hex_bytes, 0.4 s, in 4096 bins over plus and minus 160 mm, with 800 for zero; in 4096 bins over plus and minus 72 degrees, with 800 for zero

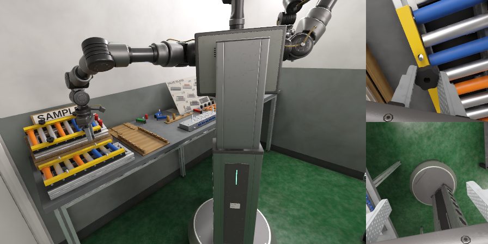R 562 102 1113, 0 100 0, 68 0 -74, 110. L -500 389 839, 0 100 0, 20 0 -98, 31. Base. Camera 525, -3 38 93, 100 7 0

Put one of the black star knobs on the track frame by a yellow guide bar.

8008008008008008000007CA8308848008007E6FFB800800800
